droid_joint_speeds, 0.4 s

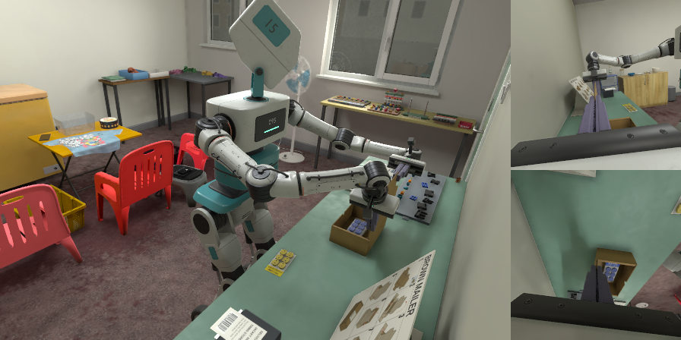R joints 79 19 -67 60 93 -84 -53, 593 -49 937, -1 46 -89, -100 0 0, 2. L joints 60 30 -33 36 133 -97 90, 592 178 1029, 0 -100 0, -100 0 0, 2. Torso joints 341. Base. Camera 764 -951 1520, -52 73 -44, 80 60 5

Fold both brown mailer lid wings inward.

[0.00, 0.00, 0.00, 0.00, 0.00, 0.00, 0.00, 1.00, -0.14, 0.07, 0.11, 0.26, -0.04, 0.06, -0.43, 1.00, 0.000, 0.000, 0.000, 0.000]
